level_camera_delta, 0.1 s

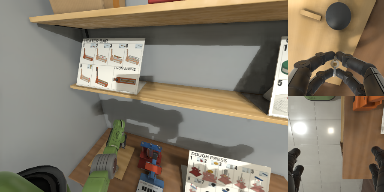R 610 635 -99, 0 100 0, 29 0 96, 126, tips 18 -74 147, 18 74 147, -18 74 147, -18 -74 147. L -191 803 526, 0 100 0, 3 0 100, 0, tips 19 6 146, 18 -9 146, -18 -10 146, -18 5 146. Base. Camera 869, 0 49 87, 100 0 0

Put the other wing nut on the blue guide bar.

R500500499500500500500i500500500m500500500 L512471495500466500500t500489495i500517492m500516493r500484492 B500500500
